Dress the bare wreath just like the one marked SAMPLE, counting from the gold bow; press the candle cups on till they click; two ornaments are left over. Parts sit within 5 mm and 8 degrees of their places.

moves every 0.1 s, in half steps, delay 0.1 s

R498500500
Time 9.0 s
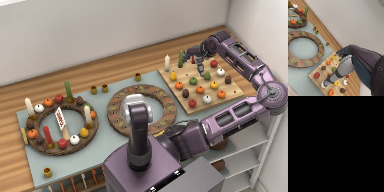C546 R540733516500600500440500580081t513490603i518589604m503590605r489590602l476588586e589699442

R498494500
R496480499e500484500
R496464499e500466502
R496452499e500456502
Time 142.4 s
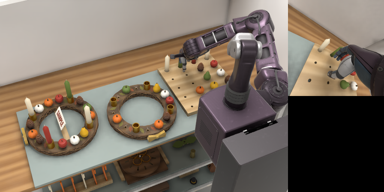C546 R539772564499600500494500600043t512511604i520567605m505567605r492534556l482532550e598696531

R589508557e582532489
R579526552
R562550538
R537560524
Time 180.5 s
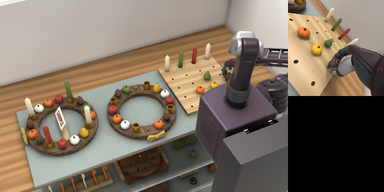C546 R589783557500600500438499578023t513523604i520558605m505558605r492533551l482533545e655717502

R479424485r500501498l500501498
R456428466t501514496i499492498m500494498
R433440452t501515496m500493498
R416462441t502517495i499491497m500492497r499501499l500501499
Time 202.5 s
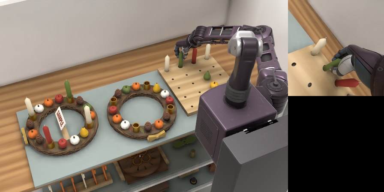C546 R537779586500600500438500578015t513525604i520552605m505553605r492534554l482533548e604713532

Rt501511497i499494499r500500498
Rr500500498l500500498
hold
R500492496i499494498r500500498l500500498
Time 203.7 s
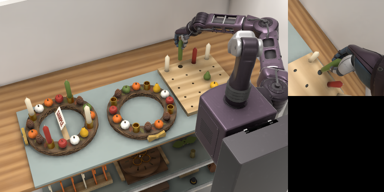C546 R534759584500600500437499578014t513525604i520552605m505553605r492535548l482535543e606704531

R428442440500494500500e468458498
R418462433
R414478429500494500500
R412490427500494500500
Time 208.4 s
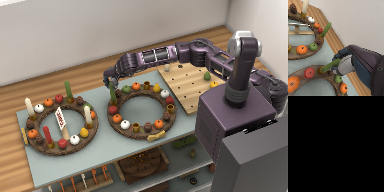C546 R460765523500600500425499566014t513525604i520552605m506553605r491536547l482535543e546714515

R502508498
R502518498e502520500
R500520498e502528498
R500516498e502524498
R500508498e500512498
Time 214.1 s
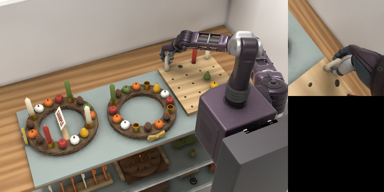C546 R520779579500600500438500578020t513525604i520557605m506557605r491534555l482533550e595724531

Ri500499500m500499500
Rt501508498i499498499m499497499r500500498l500500498
Rt501513496i499496498m499496497l501500498
R498488498m499495497r500500497
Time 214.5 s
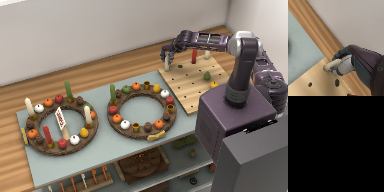C546 R520779579500600500438500578017t513525604i520554605m505555605r491534555l482533550e595724531

R498474498i499493498m500493497l501501498
R500458496m500493498r500500498
R500448494r500500498l500500498
R493434488t500511497i500494499r500500498l500500498
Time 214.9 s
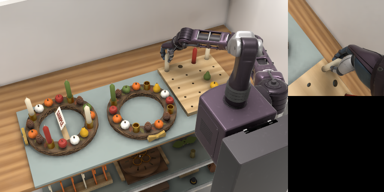C546 R520775579500600500438500578014t513527604i519553605m505554605r492534552l483533547e595722531

R483424479
R465428456r500500498l500500498
R448444433
R437468417
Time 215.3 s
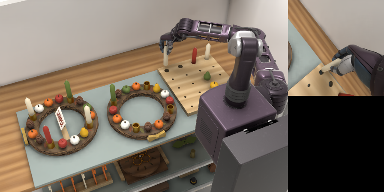C546 R517761574500600500438499578014t512526604i520553605m505554605r492534550l482533545e595715532

R433486412t501512496i499495498r500501498l500501499
R435496414
R439502417e450490497
R452506435e458482496
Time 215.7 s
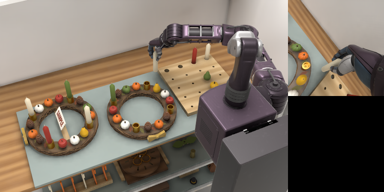C546 R504757557500600500438500578014t512526604i520553605m505554605r492535548l482534544e587713532

R465510452
R480512473
R491518486
hold
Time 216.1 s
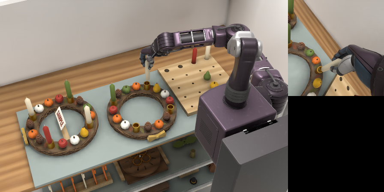C546 R497759547500600500438500578014t512527604i520553605m505554605r492535548l482534543e580711531

hold
hold
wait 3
R498508496
R496516496
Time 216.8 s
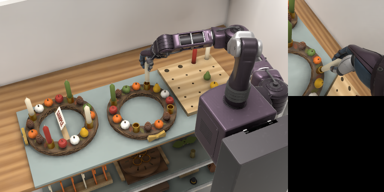C546 R497760547500600500438500578014t512527604i520553605m505554605r492535548l482534543e580712531

R496518496
R498512498
R500508498
R500506500
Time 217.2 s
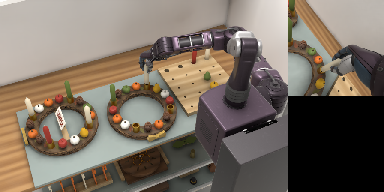C546 R496763547500600500438500578014t512527604i520553605m505554605r492535548l482534543e579714531

R500506498
R498506498
hold
hold
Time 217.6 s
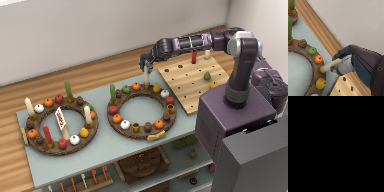C546 R496765547500600500438500578014t512527604i520553605m505554605r492535548l482534543e579714531

R500498496
hold
hold
R500508498
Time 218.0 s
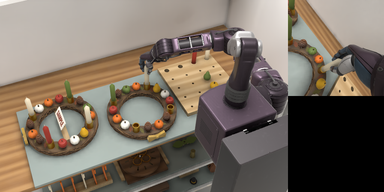C546 R496765547500600500438500578014t512527604i520553605m505554605r492535548l482534543e579715531

R498516498
R498520498
R500516496
R500508496
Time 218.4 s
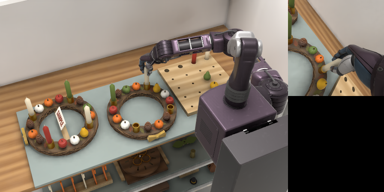C546 R496768547500600500438500578014t512527604i520553605m505554605r492535548l482534543e579716531

hold
hold
Rt500506499i499497500m500497499
Rt500499500i500499500m500499500
Rt500498500i500502500m500502500
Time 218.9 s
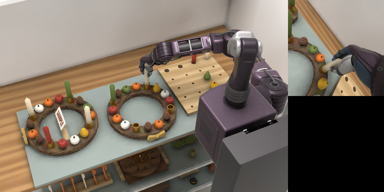C546 R496769547500600500438500578014t512526604i520553605m505554605r492535548l482534543e579717531

Rt500496500i500504500m500504500
Rt500493500i500508500m500508500r500500502l500500501
Rr500499503l500500503
Rm500504500l500499503
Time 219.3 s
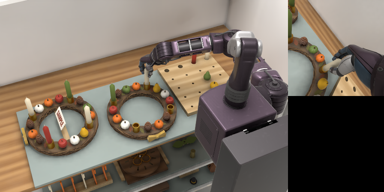C546 R496769547500600500438500578023t512522604i520557605m505558605r492535548l482534544e579717531

Rr500499505l501498503
R500490498l501499503
R500472498l501499502
R502444498500502500500r500500502
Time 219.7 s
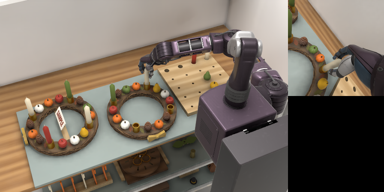C546 R496769547500600500438500578031t512518604i520561605m505562605r492533553l482533548e579716531

R506420500500504500500l500500501
R521414515500506500500l500500501e522434503
R546428535500508500500e542440504
R569452552500510500500l500500501e560458503
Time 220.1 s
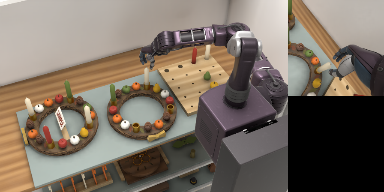C546 R498755549500600500439500580032t512517604i520561605m505562605r492533555l482532549e581707531

R582480561500512500500e570486502
R586492565500514498500e566502502
R586498565500514498500e562506500
R584500565500514500500e560504497
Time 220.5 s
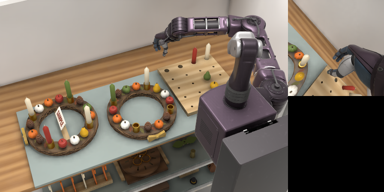C546 R514748561499600500446500584032t512517604i520561605m505562605r492533555l482532550e594703532

R584500565502514500500
R586498565502514500500
R586500565500514500500
R586508565500514500500
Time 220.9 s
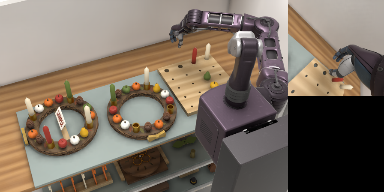C546 R531749576499600500455499589032t512517604i520561605m505562605r492533555l482532550e606704531

R582522563500514498500
R573544554500514498500
R557568543502512500500
R538586528502510500500
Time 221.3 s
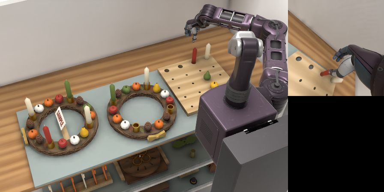C546 R548753589500600500464500593032t512517604i520561605m505562605r492533555l482532550e613707530

R519596513
R504586502t501500500
R500568498502502500500
R498546496
